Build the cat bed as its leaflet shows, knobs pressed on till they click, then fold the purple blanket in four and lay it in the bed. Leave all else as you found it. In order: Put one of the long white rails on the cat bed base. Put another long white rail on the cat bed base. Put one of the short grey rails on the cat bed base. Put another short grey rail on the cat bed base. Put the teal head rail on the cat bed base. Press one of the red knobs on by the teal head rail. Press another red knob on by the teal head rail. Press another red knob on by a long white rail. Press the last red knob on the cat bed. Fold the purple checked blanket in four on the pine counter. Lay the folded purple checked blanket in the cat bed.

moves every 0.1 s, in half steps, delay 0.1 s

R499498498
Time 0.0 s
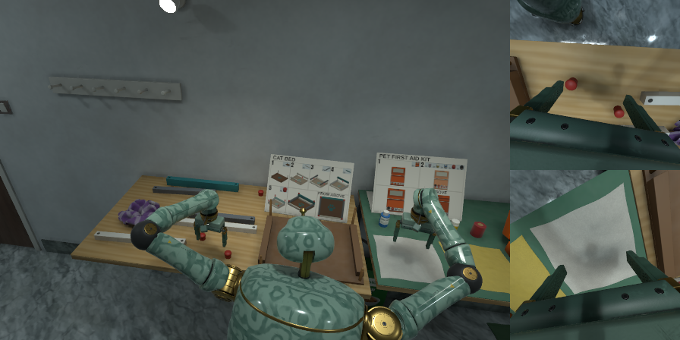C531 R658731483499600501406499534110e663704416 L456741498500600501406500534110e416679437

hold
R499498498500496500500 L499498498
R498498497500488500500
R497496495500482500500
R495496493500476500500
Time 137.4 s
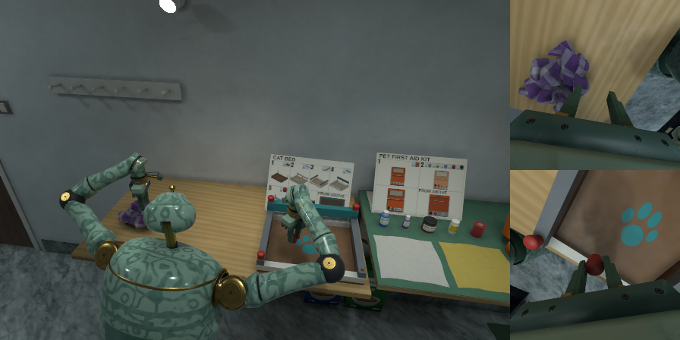C531 R544732489499600501579501561030e560701424 L378724537500600500500500400046e317698510

R603502463498514497500e506524459
R603500463499512498500
R600500463499512498500
R600500463499514496500
R602500461499514496500
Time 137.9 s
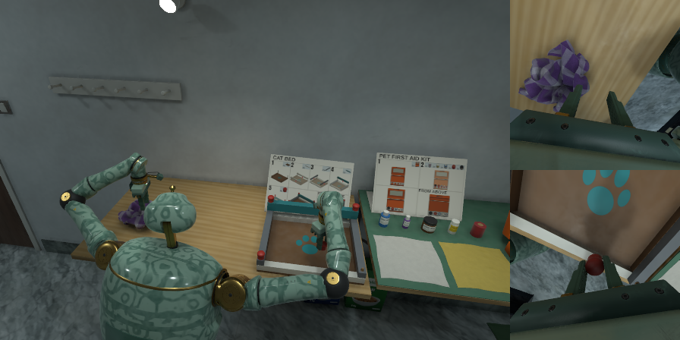C531 R572732479499600501586501551030e562706414 L378724537500600500500500400046e317698510

R603500463499514498500
R602500464499514498500
R594500464498512497500
R585500468498512497500
R565500475498510497500
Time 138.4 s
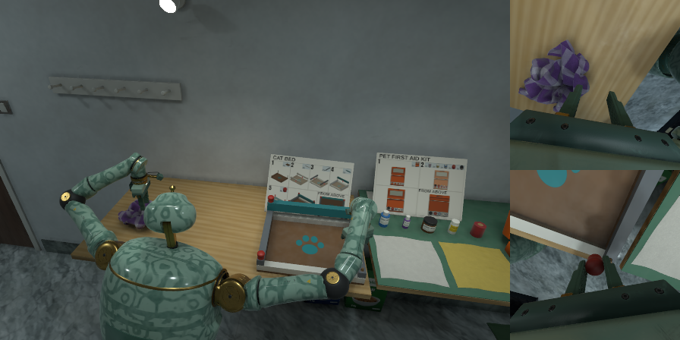C531 R598732469498600501592501540030e561705413 L378724537500600500500500400046e317698510

R544500482
R522500490
R508500497499502498500
hold
hold
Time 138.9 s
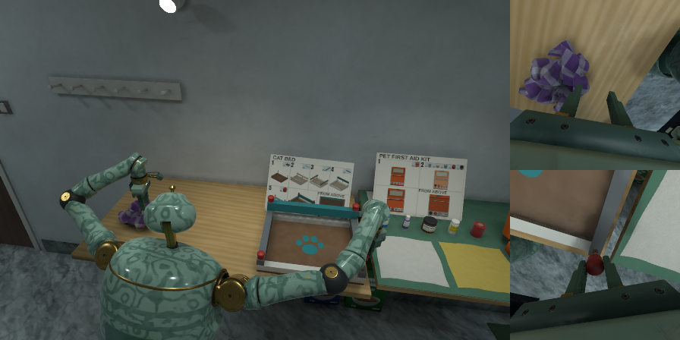C531 R606732466499600500593501536030e561703416 L378724537500600500500500400046e317698510

hold
R499516496
R501536494
R503540493
R501534494
R501524497
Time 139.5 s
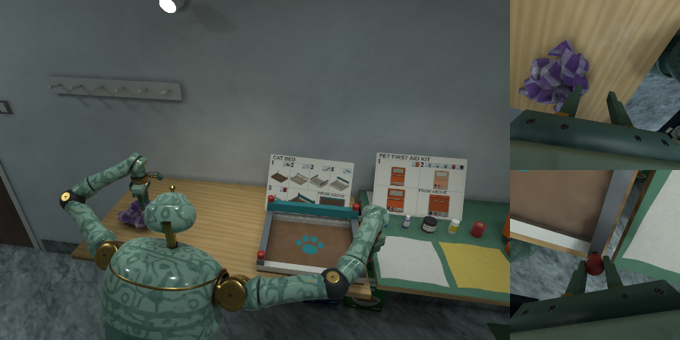C531 R607739465500600500593501536030e562707414 L378724537500600500500500400046e317698510

R501516497
R499512498
R499512498
hold
R500502500
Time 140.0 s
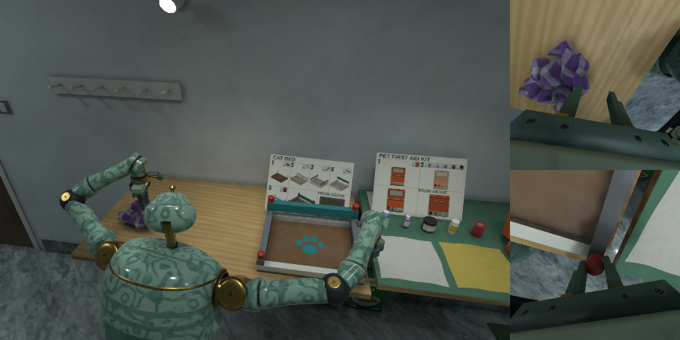C531 R607744464500600500593500536030e562710412 L378724537500600500500500400046e317698510

hold
hold
R500508500
R500516500
R500520500
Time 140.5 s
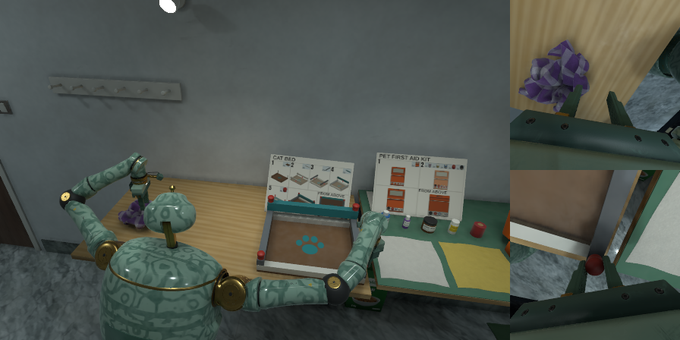C531 R607745464500600500593500536030e562711412 L378724537500600500500500400046e317698510

R500520500
R500520500
hold
hold
hold
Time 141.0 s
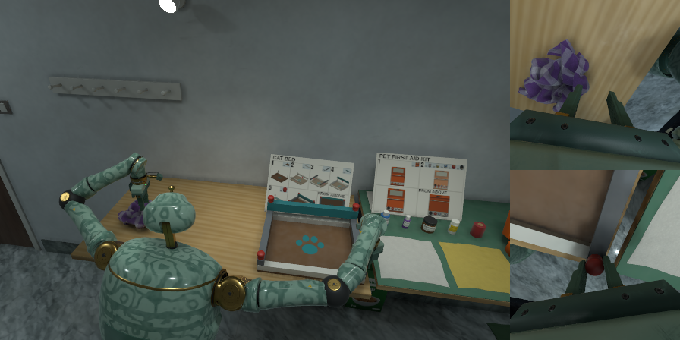C531 R607746464500600500593500536030e563712411 L378724536500600500500500400046e317698510

R500510500 L516504509500506500484
R499502498501500502516 L531512517500514500500
L548520528500524500500
R500496500 L558524535500532500500
R499476498 L563526539500534500500
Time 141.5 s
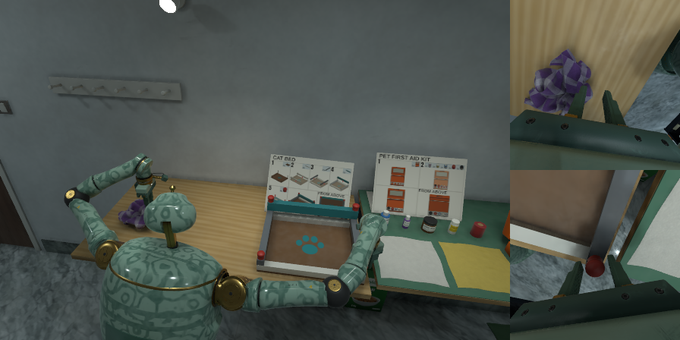C531 R607747464500600500593500536046e563712411 L384727540500600500490500401030e322697514

R499458498 L566528540501534497500
R492438506500498500500 L566528540501536497500
R479426515498496501500 L567528541502536499500
R457442532498490501500 L567528541502534499500
R436466549500486500500 L566528540502534499500
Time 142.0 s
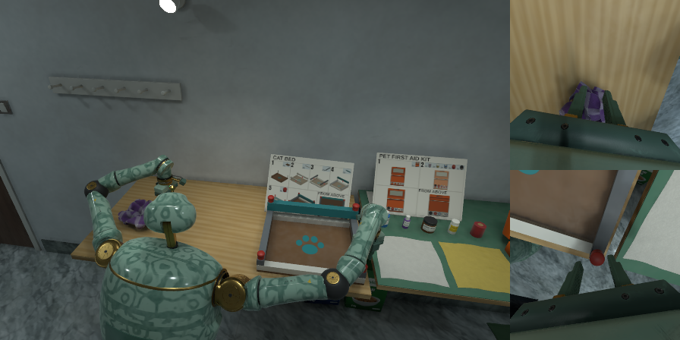C531 R604734466499600500593500538046e561705414 L403734551500600500457500410030e338696525

R423482558500482500500 L562528537502532499500
R418488557500482500500 L554524533501530497500
R410490549500482500500 L541518525501522497500
R405492538501482502500 L527512515502514499500
R400492527501482502500 L513504508502508499500
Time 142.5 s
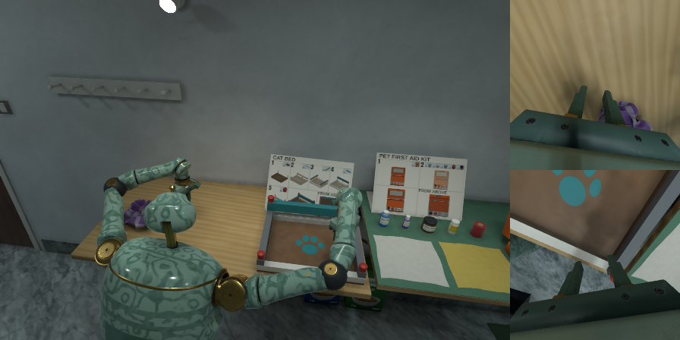C531 R584728481501600500586500552046e561702419 L419741561500600500434500425030e353697532

R398490517501480502500
R396490508501482502500
R396492501499482503500
R396492494499482503500e501504509
R398492490501482502500e500502514
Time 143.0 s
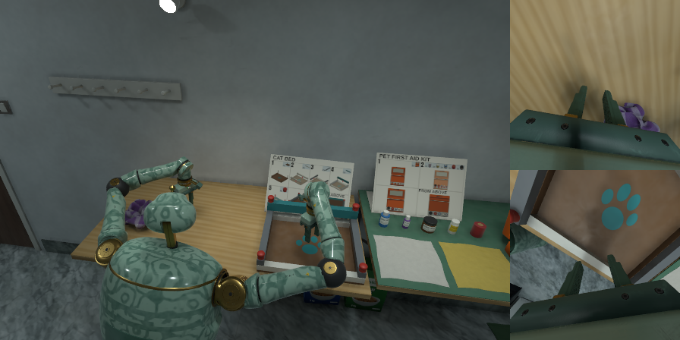C531 R556726486501600500575499566046e560701420 L421742562500600500432500427030e355698532

R406494487499484503500e499498516
R416494487499486503500e499500520
R437494490499490503500e498498518
R457496491501494502500
R477498494
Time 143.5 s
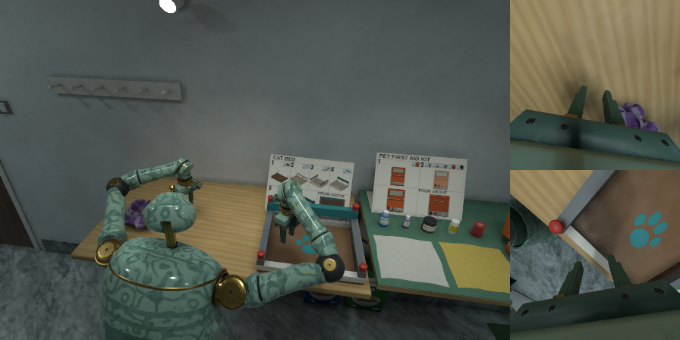C531 R533724483500600500565500576046e560700425 L421742562500600500432500427030e355697532

hold
hold
R500500500498500501500
hold
hold
